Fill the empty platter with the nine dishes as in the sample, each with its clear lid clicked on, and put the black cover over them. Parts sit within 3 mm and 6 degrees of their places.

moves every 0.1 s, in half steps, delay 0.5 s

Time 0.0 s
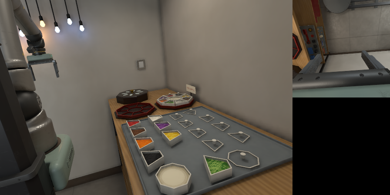C516 R357520481500600500404500472110e385437398

hold
B500500497
B500500489
B500500479
B500500468
B500500458
B500500449
B500500442
B500500435
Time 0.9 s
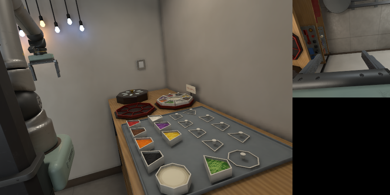C516 R360520482500600500403500475110e386437398

B500500430
B500500426
B500500424
B500500423
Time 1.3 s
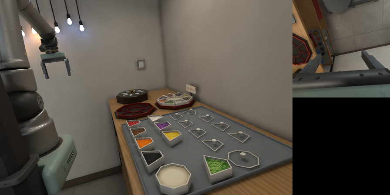C516 R378520486500600500400500490110e390437399

B500500424
B500500426
B500500429
B500500435
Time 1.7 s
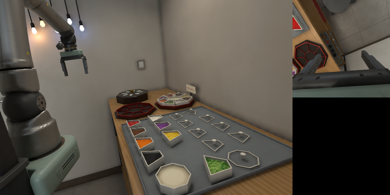C516 R401520487500600500401500510110e395437400

B500500441
B500500449
B500500458
B500500468
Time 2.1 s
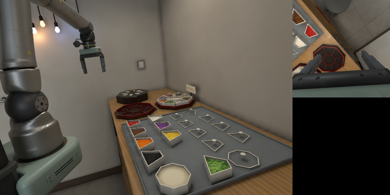C516 R430520481500600500406500535110e404437398

B500500478
B500500488
hold
hold
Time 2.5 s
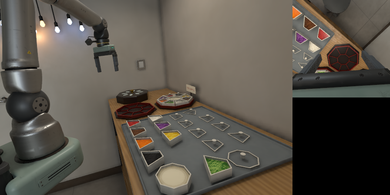C516 R448520474500600500413500550110e408437397

hold
hold
R512508500500498500460
R531518500500496500460
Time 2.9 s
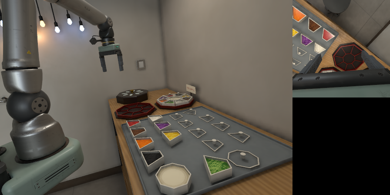C516 R452520472500600500416500554110e409437396

R555534501500492500460
R576546501500488500460
R586554499500488500500
R590558500500488500500
R590560500500486500500
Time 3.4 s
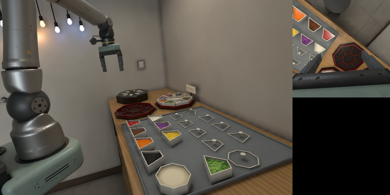C516 R454522472500600500415500553090e410437398

R592560499500486500500
R591560497502488498500
R589562498502488498500
R586564501500486500500
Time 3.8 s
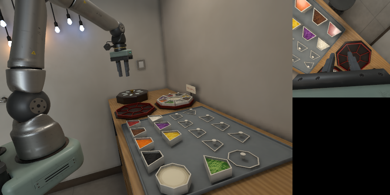C516 R471532472500600500411500545034e420442408

R586566501500488500500
R586568499502488498500
R584568499502488498500
R580572500500488500500
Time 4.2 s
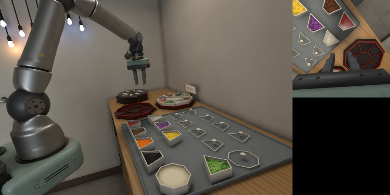C516 R491546472500600500407500536034e433450417

R578576500500488500500
R571576500502490498500
R562572502502492498500
R541554502500494498500
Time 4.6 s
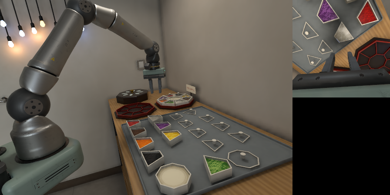C516 R508559472500600500404500528034e445458423

R523536501500496500500
R510516500
hold
hold
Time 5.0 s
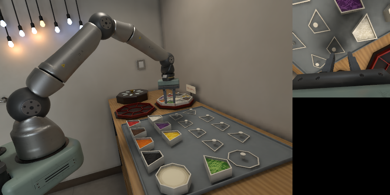C516 R525575472499600500402499519034e460474427

hold
R498516502
R495534505502500498500
R497540505
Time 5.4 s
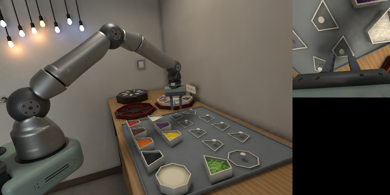C516 R532584472499600500401499516034e466482428

R498536502
R500526500
R500514500
hold
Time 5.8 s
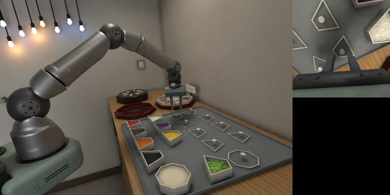C516 R532587472500600500401500516034e466483429

hold
R500500500500500500466
hold
hold
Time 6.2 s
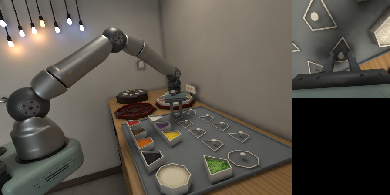C516 R531593473500600500401500516034e467486430

hold
R500498500
R500488500
R498476500
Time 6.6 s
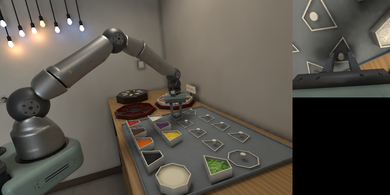C516 R531594473500600500401500516030e467486430

R494464499
R487454497
R469452490
R448458484500498500500
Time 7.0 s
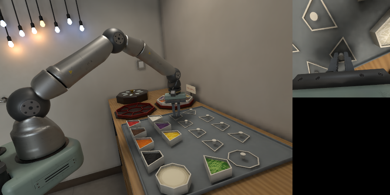C516 R531593473500600500401500516014e467486430

R426474478
R411492475
R407500474498498502500
R406500472
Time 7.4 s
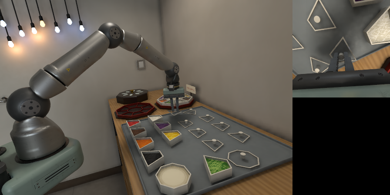C516 R529585472501600501401501516014e465481429

R406498472
R407498474
R407500474
R411500473498498500500
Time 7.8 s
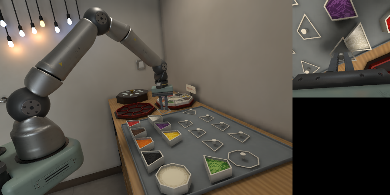C516 R509580466501600501401501514014e453465424

R422500477
R435500481
R452500485500500502500
R468500492
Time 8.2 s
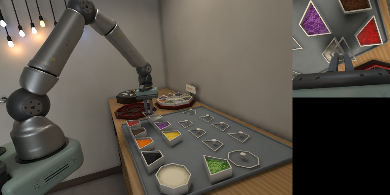C516 R488580460500600500401500514014e442455420

R485500497
R496500499
hold
hold
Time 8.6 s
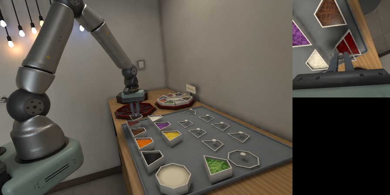C516 R475580456500600500401500513014e435451418

R498518500500502500500
R498534498500504500500
R498534498
R498524500502502500500
R500524500
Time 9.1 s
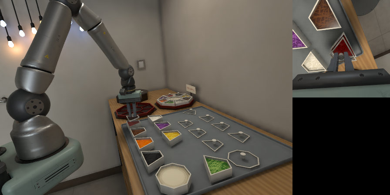C516 R472580455500600500401500513014e433449417

R500526500
R500524500
R500520500
R500510500
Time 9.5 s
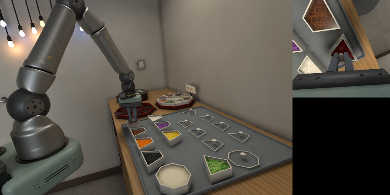C516 R471587455500600500401500515014e436452420

R500498500
R500486500
R500474500
R500480500
R502492500
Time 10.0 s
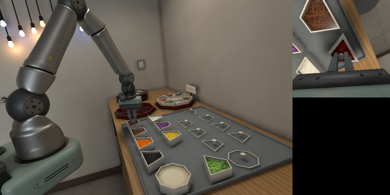C516 R471588455500600501401500516014e437453421

hold
R500498500
hold
hold
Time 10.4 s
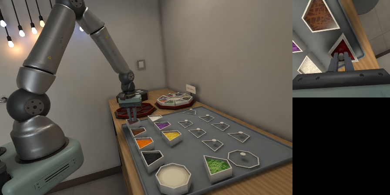C516 R471585455500600501401500516014e435451419

hold
R500484500
R500468502
R497462517500510500500
R496466538498520500500
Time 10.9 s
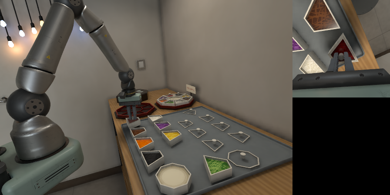C516 R471584455500600501401500516014e435451418

R495478564500532500500
R493492583500544500500
R489498596500550500500e480528563
R488500602500554500500
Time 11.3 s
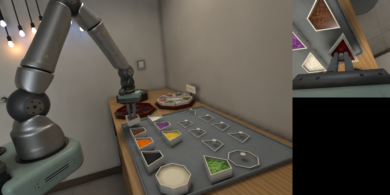C516 R471578456500600501402500519014e432449416

R489500604502556500500
R491500606502556498500
R491500606502556498500
R489500606502556500500
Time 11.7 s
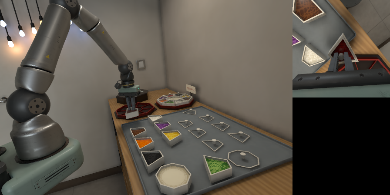C516 R469575474500600500412500548014e428452426

R491500604500556500500
R491500604500556500500
R489500606502556500500
R490500602502554500500
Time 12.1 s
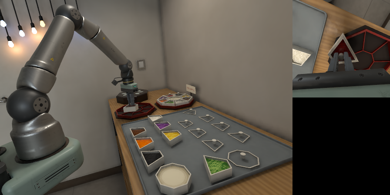C516 R467575497501600500441500581014e423461440

R490502592502548498500
R493502577502540498500
R495504556502530500500
R497506537502520500500
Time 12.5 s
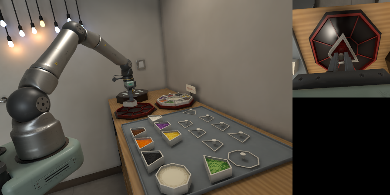C516 R465575518500600500475500597014e420471451

R500504518502510500500
hold
hold
hold
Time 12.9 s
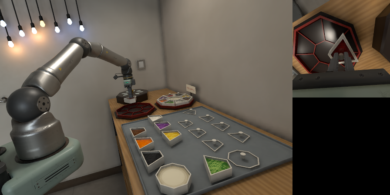C516 R463576537501600500509500600014e419487462

hold
R500514500
R498528498498500500500
R498532498
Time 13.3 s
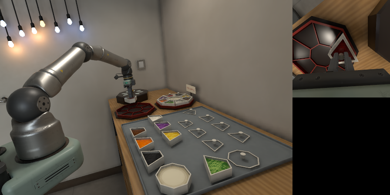C516 R462576540501600501516499599014e420492464

R500526500
R500522500
R500518500
R500516500
R500514500
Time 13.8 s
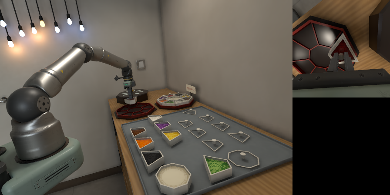C516 R462581540501600500516500599014e420494465

hold
hold
R498502500500500500520
hold
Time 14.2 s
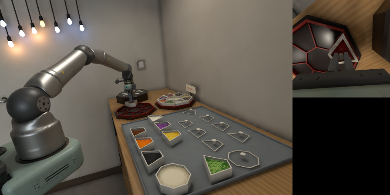C516 R462585540501600500516500599014e420496466

R498500500
hold
R500498500
R500486500
